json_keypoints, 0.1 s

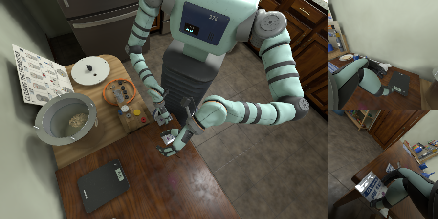R 338 -11 16, 0 0 -100, 57 82 0, 52, tips 13 6 105, 18 70 105, 3 71 105. L 561 60 362, 18 -69 -70, -97 -25 0, 32, tips 13 -17 105, 18 -61 105, 3 -62 105. Base. Camera 686 90 868, -42 -13 -90, -44 90 7
{"right": {"points": [337.4, -11.5, 135.6, 317.2, -40.8, 15.6, 358.2, 17.9, 15.7], "thumb": [12.8, 6.1, 104.6], "index": [17.6, 70.1, 105.4], "middle": [3.1, 70.6, 105.4]}, "left": {"points": [540.1, 142.3, 446.7, 536.2, 53.1, 362.5, 586.3, 66.0, 362.3], "thumb": [12.6, -17.1, 104.7], "index": [17.9, -61.3, 105.3], "middle": [3.0, -61.6, 104.9]}, "base": [0.0, 0.0, 0.000]}

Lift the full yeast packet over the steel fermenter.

{"right": {"points": [333.9, -8.4, 134.2, 317.1, -32.7, 14.5, 348.9, 14.8, 14.0], "thumb": [12.7, 10.8, 104.6], "index": [17.6, 65.9, 105.3], "middle": [3.3, 68.7, 105.4]}, "left": {"points": [540.3, 142.2, 446.8, 536.4, 53.1, 362.4, 586.3, 66.0, 362.3], "thumb": [12.7, -17.1, 104.7], "index": [17.9, -60.7, 105.5], "middle": [3.0, -61.7, 104.8]}, "base": [-0.2, 0.0, 0.000]}
